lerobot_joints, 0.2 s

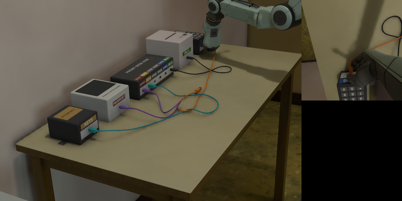R joints 34 37 58 -9 -70 -153, 660 -480 58, 48 -76 -44, -19 40 -90, 0, tips 23 51 147, 28 91 152, 7 49 77, -13 45 71. Torso joints 665. Base. Camera 339 1756 805, 24 -88 -42, -97 -24 -5
{"j1.pos": 34.0, "j2.pos": 36.8, "j3.pos": 58.3, "j4.pos": -9.4, "j5.pos": -69.8, "j6.pos": -153.4, "grip.pos": 0, "thumb_x.pos": 23.4, "thumb_y.pos": 51.0, "thumb_z.pos": 146.8, "index_x.pos": 27.8, "index_y.pos": 90.9, "index_z.pos": 152.0, "middle_x.pos": 7.3, "middle_y.pos": 48.5, "middle_z.pos": 77.5, "ring_x.pos": -13.4, "ring_y.pos": 45.4, "ring_z.pos": 70.8, "t1.pos": 665.0, "forward.pos": 0.0, "left.pos": 0.0, "turn_left.pos": 0.0}

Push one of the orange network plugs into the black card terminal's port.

{"j1.pos": 33.8, "j2.pos": 37.3, "j3.pos": 57.4, "j4.pos": -9.2, "j5.pos": -69.4, "j6.pos": -153.8, "grip.pos": 0, "thumb_x.pos": 16.6, "thumb_y.pos": 70.8, "thumb_z.pos": 137.6, "index_x.pos": 27.8, "index_y.pos": 87.8, "index_z.pos": 152.0, "middle_x.pos": 7.3, "middle_y.pos": 48.5, "middle_z.pos": 77.4, "ring_x.pos": -13.4, "ring_y.pos": 45.4, "ring_z.pos": 70.8, "t1.pos": 664.9, "forward.pos": 0.1, "left.pos": 0.0, "turn_left.pos": 0.0}
